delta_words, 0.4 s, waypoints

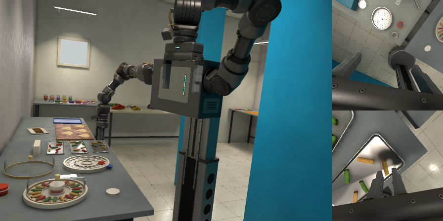R -415 465 1786, 0 100 0, 17 0 99, 19. L 42 23 740, 0 100 0, -66 0 75, 110. Base. Camera 509, 1 13 99, 100 -9 0

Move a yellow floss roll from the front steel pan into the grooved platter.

R left 6 down 15 near 4 cw 2 L right 0 B500500500
